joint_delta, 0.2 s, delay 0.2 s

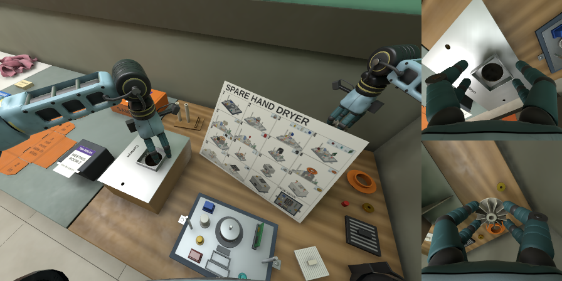R joints 95 60 -94 69 -89 91 -112, 539 -440 980, -1 -2 -100, 52 -85 1, 37, tips 19 -28 130, 19 26 131, -19 29 131, -19 -27 131. L joints 88 48 -85 110 -90 94 -88, 443 168 981, -1 1 -100, -86 -50 0, 78, tips 19 48 131, 19 -47 131, -19 -48 131, -19 48 131. Torso joints 697. Base. Camera 131 0 1392, 63 1 -78, 1 -100 0

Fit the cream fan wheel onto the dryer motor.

R570494532624534577634485t500510498i500487497m500483495r500515496 L500500501500500500500501t500500500i500500500m500500500r500500500 B500500500
